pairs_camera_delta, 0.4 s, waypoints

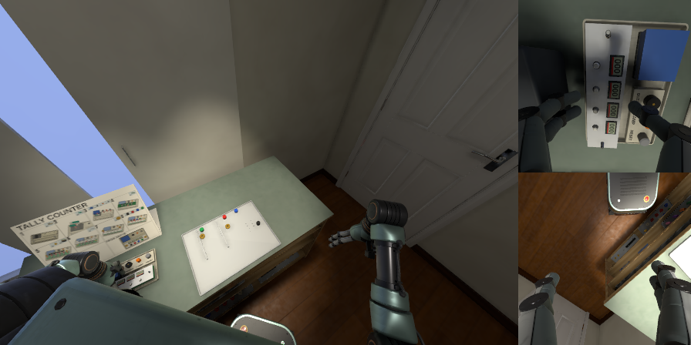R 346 274 640, 0 70 72, -97 -17 16, 126, tips 0 -75 146, 12 74 147, -12 74 147. L -563 454 712, 2 71 71, -46 -62 63, 65, tips 0 41 140, 12 -40 142, -12 -40 142. Base. Head 14 46. Camera 1664, 0 -69 -72

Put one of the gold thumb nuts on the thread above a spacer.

R: position x=+0 y=+0 z=+0 rotation rx=+0.1 ry=-0.1 rz=+0.1 | L: position x=+0 y=-12 z=-14 rotation rx=-0.1 ry=+0.1 rz=+0.0 grip=-1 thumb thumb_x=+0 thumb_y=-1 thumb_z=-1 index index_x=+0 index_y=+0 index_z=+0 middle middle_x=+0 middle_y=+0 middle_z=+0 | base forward=+0 left=+0 turn_left=+0.0
